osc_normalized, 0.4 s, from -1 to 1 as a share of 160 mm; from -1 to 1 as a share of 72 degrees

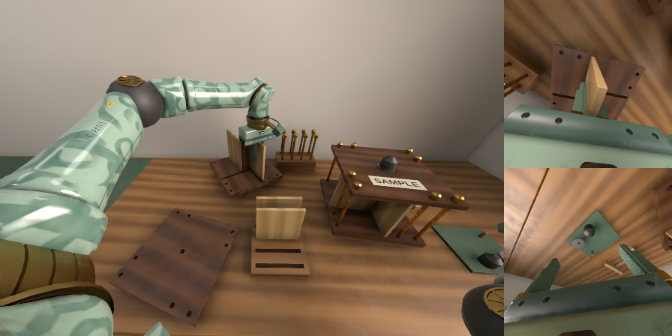R 697 -323 903, 34 -1 -94, 1 100 -1, 110. L 631 326 886, 0 1 -100, -91 42 0, 8. Base. Head 36 37. Camera 218 51 1214, 65 47 -60, 58 -81 0

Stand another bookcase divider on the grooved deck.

[0.000, 0.000, 0.000, 0.000, 0.000, 0.000, -1.00, -0.003, 0.012, -0.018, -0.010, 0.002, 0.000, 1.00, 0.000, 0.000, 0.000, 0.000, 0.000]
